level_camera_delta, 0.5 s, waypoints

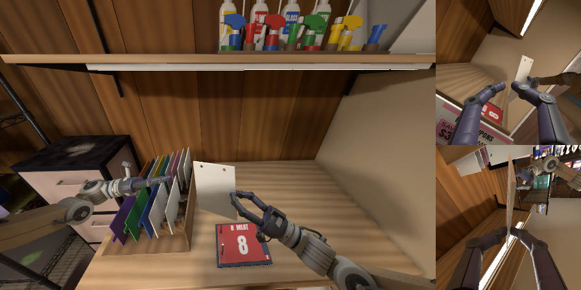R 51 351 281, -81 -29 51, -45 -24 -86, 0, tips 0 -7 145, 0 6 146. L -181 370 365, 98 -12 14, 4 -60 -80, 9, tips 0 13 145, 0 -13 146. Base. Head -2 32. Camera 1502, 0 53 85, 100 0 0

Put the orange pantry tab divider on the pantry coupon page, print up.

R520548486549525438500t500526483i500461471 L406540565481449557503t500501501i500499501 B500500500 E501500
